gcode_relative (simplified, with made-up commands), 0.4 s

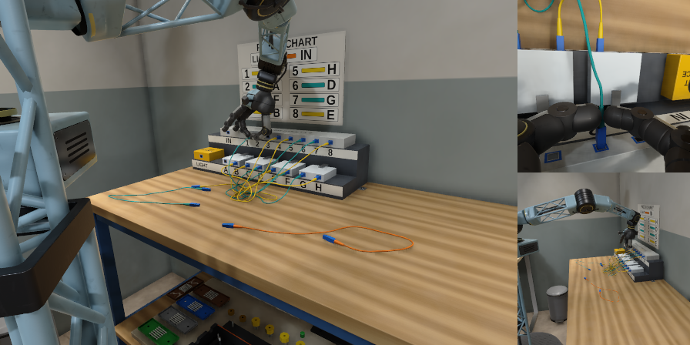R 779 -474 147, 18 29 -94, 73 60 32, 1, tips 0 -15 158, 30 97 176, 0 10 161, -30 96 176. Base. Camera -366 -271 347, 94 -19 -28, -21 -98 -4

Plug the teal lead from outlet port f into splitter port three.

G91 G1 X-0.7 Y2.4 Z-0.2 A-7.7 B9.5 C-0.8 S8.8
M100 (thumb) 0.0 0.0 0.3
M100 (index) 0.0 18.2 -13.1
M100 (middle) 0.0 2.4 0.0
M100 (ring) 0.0 18.9 -13.0
